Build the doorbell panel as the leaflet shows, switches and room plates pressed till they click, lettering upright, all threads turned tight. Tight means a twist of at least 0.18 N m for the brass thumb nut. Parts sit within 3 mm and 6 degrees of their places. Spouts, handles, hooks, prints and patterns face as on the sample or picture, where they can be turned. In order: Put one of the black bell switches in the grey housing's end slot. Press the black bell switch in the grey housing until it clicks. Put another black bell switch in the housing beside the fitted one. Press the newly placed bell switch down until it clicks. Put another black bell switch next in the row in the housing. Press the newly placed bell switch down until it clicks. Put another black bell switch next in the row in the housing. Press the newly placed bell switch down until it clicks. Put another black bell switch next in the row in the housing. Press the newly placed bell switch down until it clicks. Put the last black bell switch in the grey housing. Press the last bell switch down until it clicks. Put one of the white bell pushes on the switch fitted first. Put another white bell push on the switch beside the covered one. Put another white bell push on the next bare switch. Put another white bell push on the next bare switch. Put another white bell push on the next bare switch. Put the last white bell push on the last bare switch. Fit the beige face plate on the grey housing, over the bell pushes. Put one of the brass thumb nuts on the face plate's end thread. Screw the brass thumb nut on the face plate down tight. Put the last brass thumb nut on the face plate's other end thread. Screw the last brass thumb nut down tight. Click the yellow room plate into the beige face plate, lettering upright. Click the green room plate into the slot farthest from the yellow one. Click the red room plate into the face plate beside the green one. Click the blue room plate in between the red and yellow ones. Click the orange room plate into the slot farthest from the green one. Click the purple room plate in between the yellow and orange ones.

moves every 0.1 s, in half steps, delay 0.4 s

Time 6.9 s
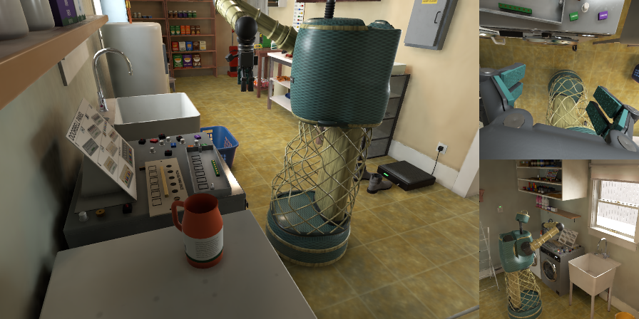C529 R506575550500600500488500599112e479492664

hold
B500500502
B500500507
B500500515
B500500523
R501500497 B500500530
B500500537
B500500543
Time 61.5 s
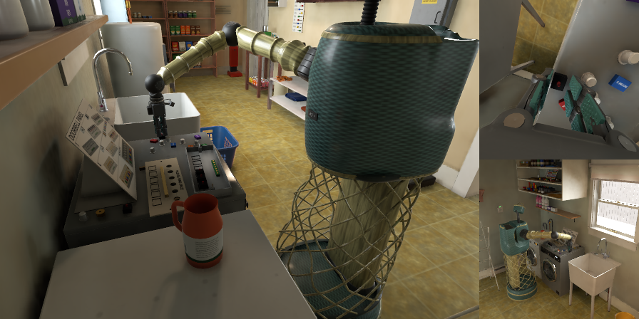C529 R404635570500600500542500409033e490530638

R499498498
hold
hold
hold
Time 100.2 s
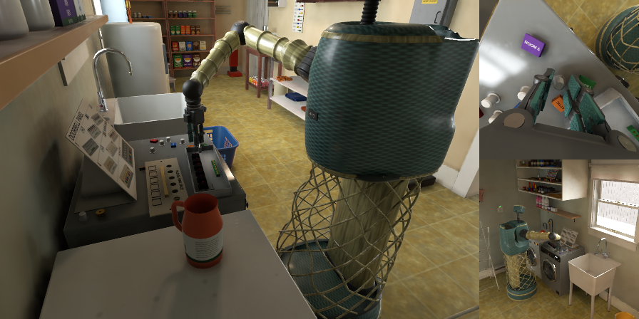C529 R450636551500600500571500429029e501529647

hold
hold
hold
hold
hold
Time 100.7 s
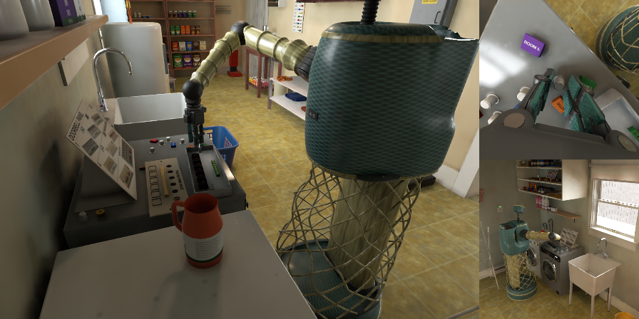C529 R450636551500600500571500429028e501529647

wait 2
R501490497
R501472497
R504452486500494500500
R507432464500482500500
R513434437502466499500
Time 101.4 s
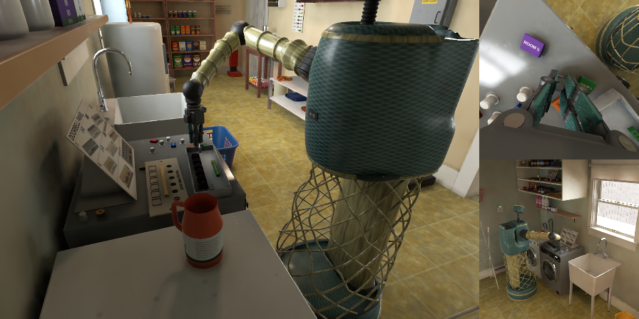C529 R450636551500600500571500429015e501529647

R517454410502446499500
R520476399499432498500e434456427
R519490403499426498500
R520498413497424499500
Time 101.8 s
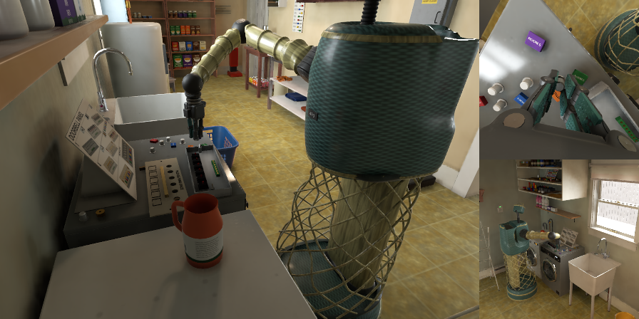C529 R451627548500600500575500434015e502526647

R519500418497424499500
R516500419497424499500
R514500422499426498500
R516500425500426500500
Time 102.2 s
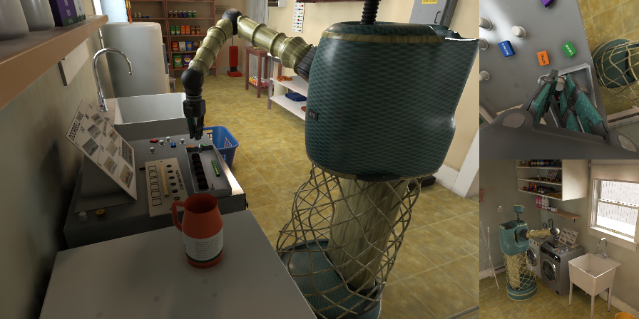C529 R455620528500600501597500475015e489515632

R516500425498424501500e460496437
R516500425497424499500e462500437
R517500425499426498500e463498432
R516500421500426500500
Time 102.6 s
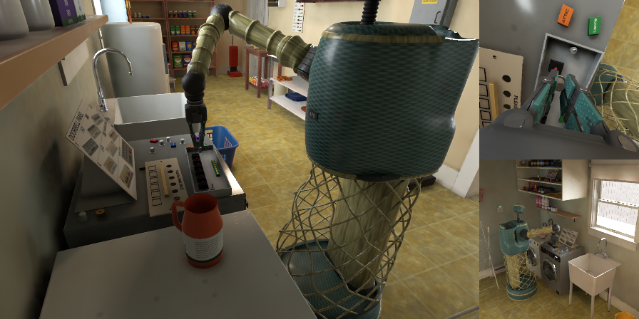C529 R458620511500600501595500532015e478509616

R518500420500426500500
R518498414497424499500
R521500409497426499500
R519504405500430500500
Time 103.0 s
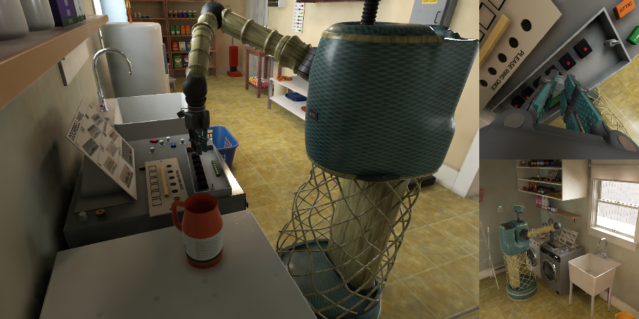C529 R462620495500600501562500579015e469508600

R520512407500440500500
R516522427498456501500
R508532461498476501500
R502530487498488501500
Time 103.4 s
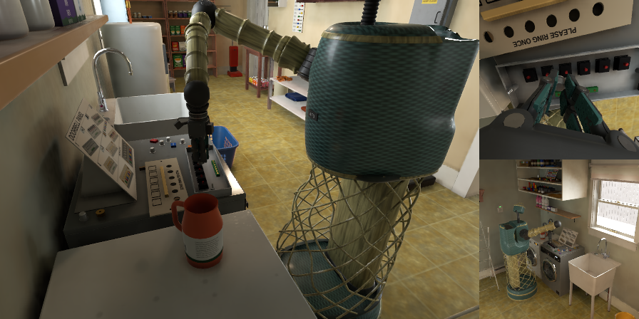C529 R466620476500600500510500600015e462508582

R502520499
R503510501
hold
hold
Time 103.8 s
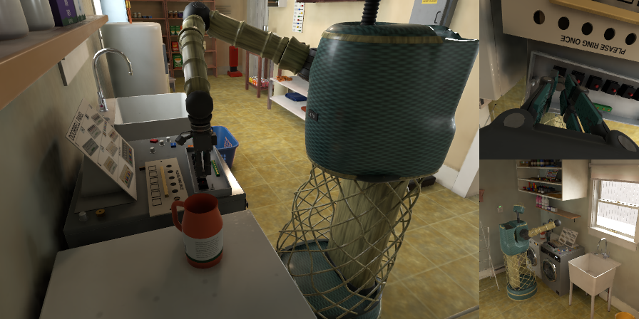C529 R469624461500600501475499597015e456510565

hold
hold
hold
hold
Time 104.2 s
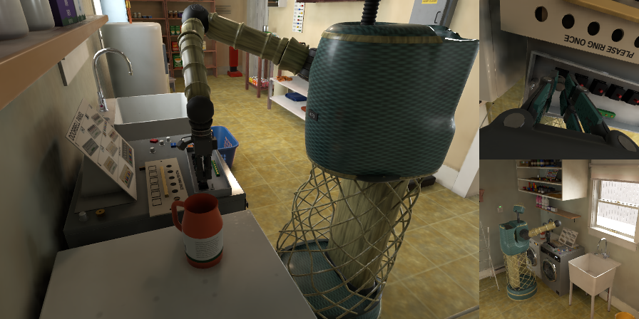C529 R469627461500600500474500596015e456512564

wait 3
R499502498
hold
R500500500
hold
hold
R500500500
R498502501
R496504501
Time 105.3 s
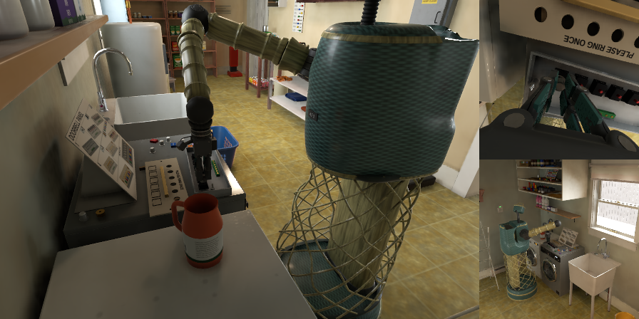C529 R469627461500600500474500597015e456512564

R496504501
R498506501
R502508499e496512501
R502510499
R502512499
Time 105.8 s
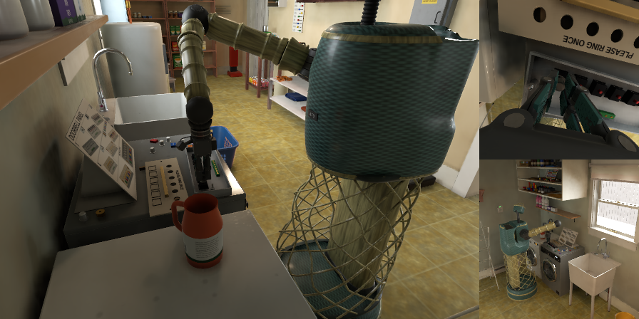C529 R468628461500600500474500597015e455513564

R500510500
hold
hold
hold
